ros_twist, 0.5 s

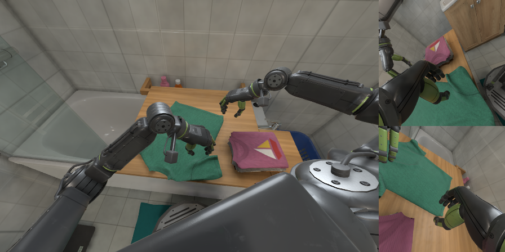R 408 -359 889, 0 -1 -100, 76 65 -1, 39, tips 15 20 124, 21 74 125, 4 74 125, -13 75 121, -28 77 109. L 286 -151 879, -1 -4 -100, 25 97 -4, 39, tips 15 -20 124, 21 -74 126, 4 -74 125, -13 -74 122, -28 -76 109. Base. Head -22 52. Camera 91 -31 1326, 57 -23 -79, -37 -93 0

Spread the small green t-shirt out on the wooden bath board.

right_twist: {linear: {x: 0.087, y: -0.024, z: -0.098}, angular: {x: -0.01, y: 0.00, z: 0.09}}
right_gripper: {position: 0.038}
right_thumb: {thumb_x: 0.000, thumb_y: 0.000, thumb_z: 0.000}
right_index: {index_x: 0.000, index_y: -0.002, index_z: 0.000}
right_middle: {middle_x: 0.000, middle_y: 0.000, middle_z: 0.000}
right_ring: {ring_x: 0.000, ring_y: -0.002, ring_z: 0.000}
right_little: {little_x: 0.000, little_y: 0.000, little_z: 0.000}
left_twist: {linear: {x: -0.081, y: -0.076, z: -0.088}, angular: {x: 0.04, y: -0.01, z: -0.15}}
left_gripper: {position: 0.037}
left_thumb: {thumb_x: 0.001, thumb_y: -0.002, thumb_z: 0.000}
left_index: {index_x: 0.000, index_y: 0.000, index_z: 0.000}
left_middle: {middle_x: 0.000, middle_y: 0.000, middle_z: 0.000}
left_ring: {ring_x: 0.000, ring_y: 0.000, ring_z: 0.000}
left_little: {little_x: 0.000, little_y: 0.000, little_z: 0.000}
cmd_vel: {linear: {x: 0.000, y: 0.000}, angular: {z: 0.000}}
head: {pan: 0.00, tilt: 0.00}
